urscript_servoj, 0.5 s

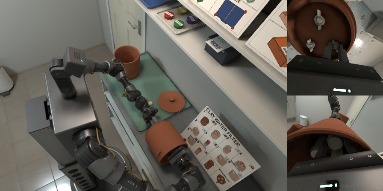R joints 42 46 -50 72 -72 56 152, 477 -226 152, -13 99 -7, 79 14 59, 51. L joints 51 22 -101 91 18 18 -18, 461 -104 144, 12 -99 6, 31 10 95, 21. Torso joints 850. Base. Camera 145 -629 1317, 22 54 -81, 93 -37 1
servoj([0.7359, 0.7957, -0.8766, 1.2578, -1.2507, 0.9748, 2.6468]) # right
rq_move(137) # right
servoj([0.8918, 0.3882, -1.7543, 1.5910, 0.3116, 0.3128, -0.3218]) # left
rq_move(207) # left
set_torso([0.850])
set_base([0.000, 0.000, 0.0000])

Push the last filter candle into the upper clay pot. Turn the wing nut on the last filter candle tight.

servoj([0.7452, 0.7943, -0.8915, 1.2471, -1.2593, 0.9902, 2.6351]) # right
rq_move(160) # right
servoj([0.9484, 0.3655, -1.8729, 1.5690, 0.4360, 0.3132, -0.8971]) # left
rq_move(255) # left
set_base([0.000, 0.000, -0.0003])
